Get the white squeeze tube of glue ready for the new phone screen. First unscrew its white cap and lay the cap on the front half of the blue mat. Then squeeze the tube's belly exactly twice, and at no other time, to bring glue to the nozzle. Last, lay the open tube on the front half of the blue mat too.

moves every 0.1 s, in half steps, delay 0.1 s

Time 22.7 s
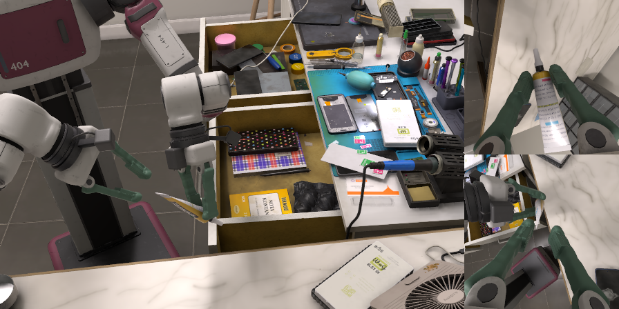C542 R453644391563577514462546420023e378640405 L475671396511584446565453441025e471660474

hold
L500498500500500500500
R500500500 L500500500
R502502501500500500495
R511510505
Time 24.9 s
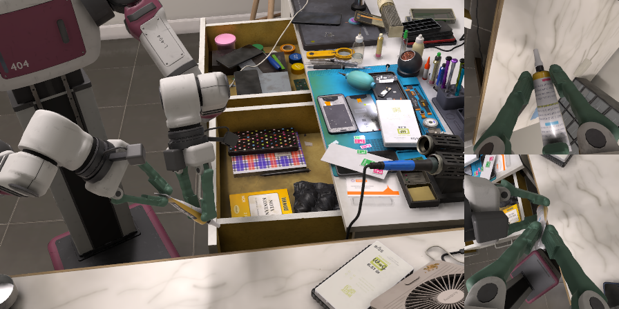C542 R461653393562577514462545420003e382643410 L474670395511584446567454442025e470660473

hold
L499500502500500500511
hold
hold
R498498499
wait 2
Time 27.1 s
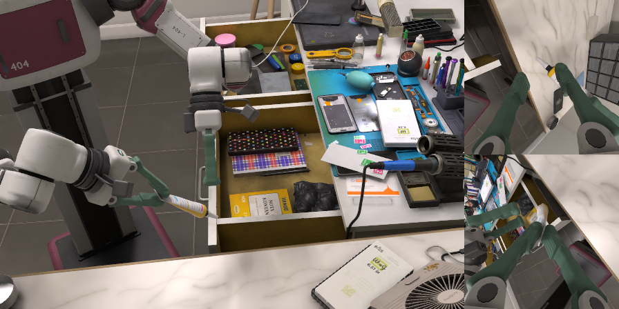C542 R459657397565572525438569462003e379646411 L478667413499575434507434425040e484660497

R497506512530522505500 L498506514494532484500
R497506512532522505500 L498506514492534483500
R495508509531522507500 L498506514491532481500
R495508509531520509500 L498506514491530481500
R495508509533520510500 L496504513489530480500
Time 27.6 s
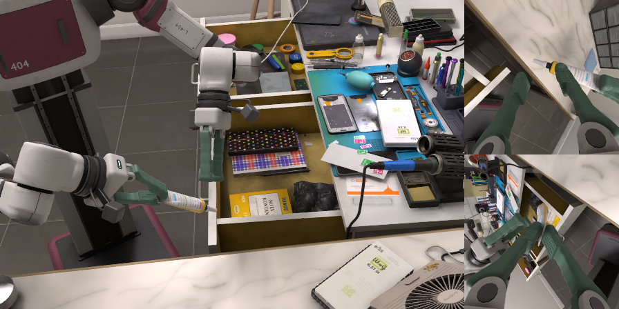C542 R458659399567567532430571497003e378650412 L478668417491571431473431433040e486659506

R495508509533520510500 L498504514488528478500
R495508511531520507500 L498506514486528477500
R495508511531518507500 L496506513485528479500
R495506511531518509500 L498504514485528479500
R495506509532520512500 L498504514486528477500
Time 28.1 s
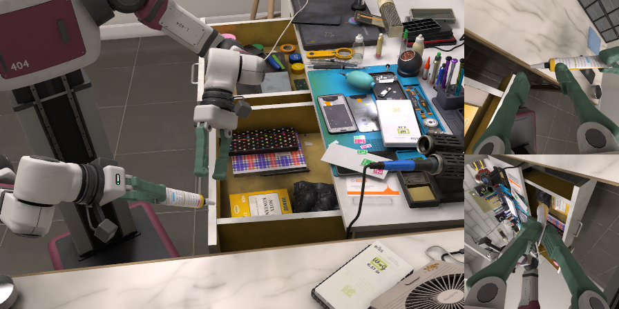C542 R456661402568562540427560531003e376652413 L477670421485565425443432453040e486660515

R495508509532518512500 L498506514486528477500
R495508509532516512500 L498506514487528480500
R495508511532516512500 L496506513487528480500
R495508511532516512500 L496506513486528477500
R495508509531516513500 L498504514486528477500
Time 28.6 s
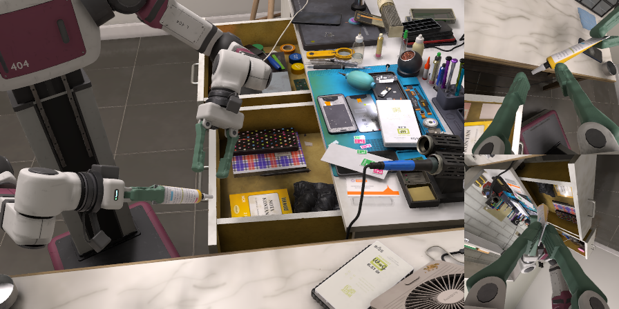C542 R455664405569556546429538559003e375654414 L477671425477559422421442480040e485660522

R495508509531516513500 L497504516486528477500
R495506511531516513500 L498506514485526479500
R495506511533516514500 L496506513483526478500
R495506509533516514500 L496504513482524476500
R495508509531514513500 L498504514480522475500
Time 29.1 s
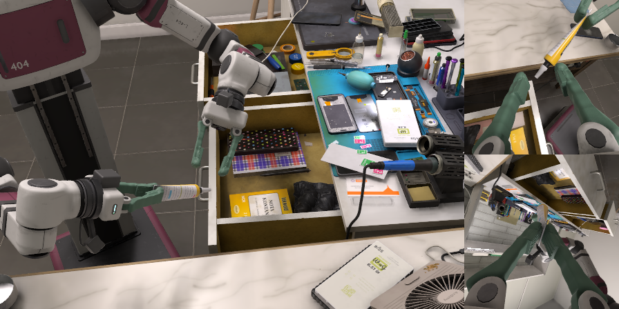C542 R454666408569550552437507577003e374657416 L476673429469553421409460509040e483660528

R495508509531514515500 L498506514478520475500
R495508509532512518500 L498504514478520475500
R495508511532512518500 L498504514478520475500
R495508509532512518500 L498506514480522475500
R493508508532510518500 L496504513480522475500
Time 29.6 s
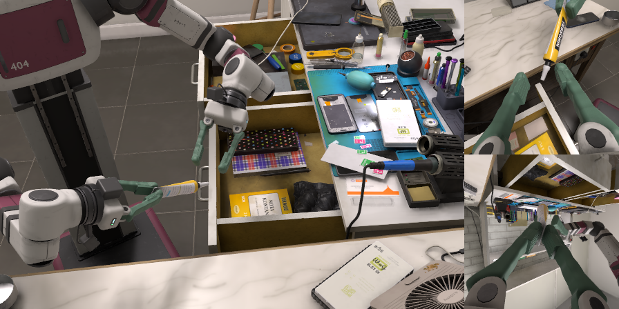C542 R453668410568544558450470581003e373659417 L476674433464544418407489535040e479662534

R493506508533510516500 L496504513478520477500
R495506509532512518500 L498506514478520477500
R495506511530510517500 L498506514478520475500
R495506509527508514500 L496504513478520475500
R496506507521508513500 L496504513480522475487
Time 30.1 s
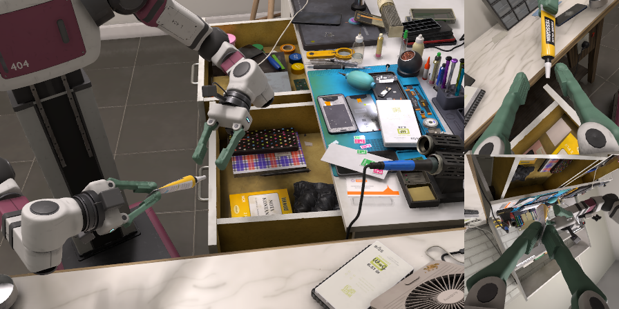C542 R451670413568537563463442573003e372660418 L475675437458536417415516550040e476663537

R496504505516506509500 L497506512480520475500
R499502502511504505500 L488510497485516481500
R500500500 L478516475491510489500
L474516461
L478514462
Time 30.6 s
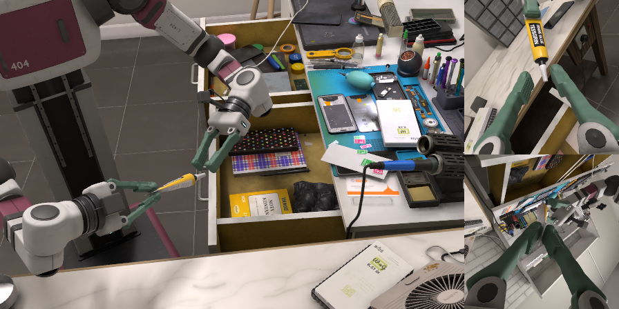C542 R451671414568534564470433568003e372661419 L472678435452532418427536558027e473666534

L486510475
L494504492
hold
hold
hold
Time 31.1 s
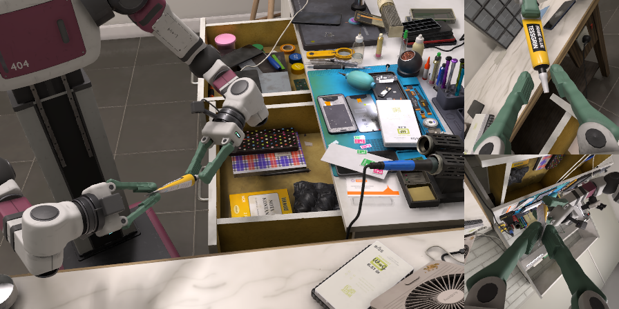C542 R451671413568534564470433568003e372661419 L469680430452532419427536558027e470670528

L498500499498500499495
L498502501498500499473
hold
hold
hold
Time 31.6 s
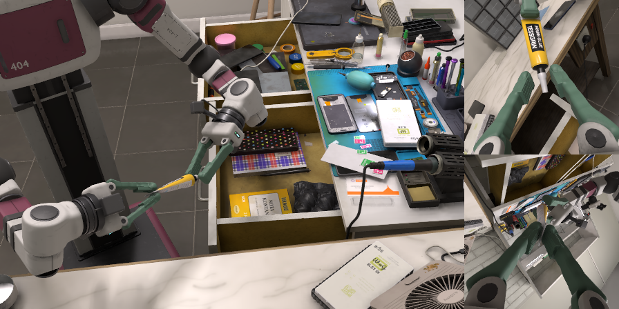C542 R451671413568534564470433568003e372661419 L469680431452532418427537557023e470670529

hold
hold
hold
hold
hold
